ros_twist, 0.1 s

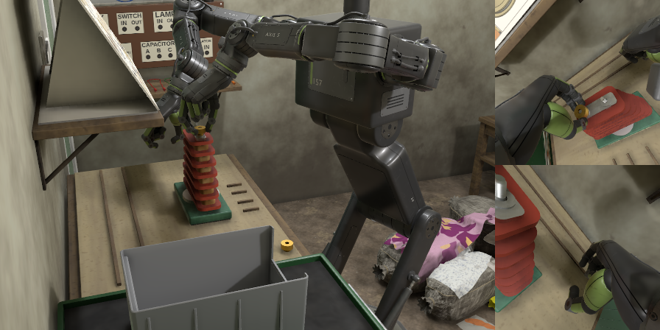R 475 -218 118, 0 -1 -100, 100 0 0, 23, tips 17 20 106, 17 73 107, 6 44 74, -10 40 66, -22 39 59. L 473 -41 219, 0 1 -100, -95 32 0, 18, tips 15 -30 124, 24 -64 126, 6 -62 125, -9 -41 57, -21 -40 52. Base. Camera 1092 956 630, -55 -73 -40, -80 61 -1

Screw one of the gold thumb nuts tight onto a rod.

right_twist: {linear: {x: 0.003, y: 0.000, z: -0.002}, angular: {x: 0.00, y: 0.00, z: 0.00}}
right_gripper: {position: 0.023}
right_thumb: {thumb_x: 0.000, thumb_y: 0.000, thumb_z: 0.000}
right_index: {index_x: 0.000, index_y: 0.000, index_z: 0.000}
right_middle: {middle_x: 0.000, middle_y: 0.000, middle_z: 0.000}
right_ring: {ring_x: 0.000, ring_y: 0.000, ring_z: 0.000}
right_little: {little_x: 0.000, little_y: 0.000, little_z: 0.000}
left_twist: {linear: {x: 0.000, y: 0.000, z: 0.000}, angular: {x: 0.05, y: -0.03, z: -1.72}}
left_gripper: {position: 0.002}
left_thumb: {thumb_x: 0.000, thumb_y: 0.000, thumb_z: 0.000}
left_index: {index_x: 0.000, index_y: 0.000, index_z: 0.000}
left_middle: {middle_x: 0.000, middle_y: 0.000, middle_z: 0.000}
left_ring: {ring_x: -0.009, ring_y: -0.007, ring_z: -0.004}
left_little: {little_x: -0.003, little_y: -0.008, little_z: -0.010}
cmd_vel: {linear: {x: 0.000, y: 0.000}, angular: {z: 0.00}}
